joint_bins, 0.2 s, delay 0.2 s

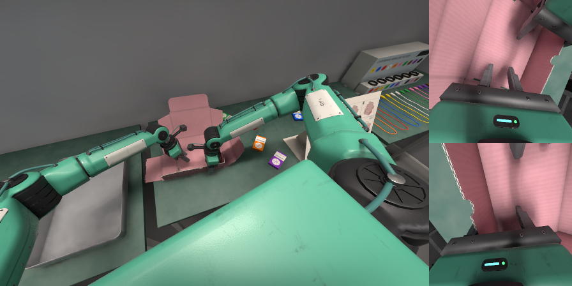R joints 79 47 -115 113 71 -56 -2, 466 -195 17, 0 14 -99, 96 -27 -3, 68. L joints 69 10 -94 78 89 -61 -28, 552 -111 46, -15 -38 -91, -99 6 13, 33. Torso joints 680. Base. Head -29 52. Camera 118 -39 685, 54 -30 -78, -48 -88 0

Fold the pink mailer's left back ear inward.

129 128 128 129 129 127 128 162 128 135 140 94 160 117 140 1 126 128 128 128 128 128
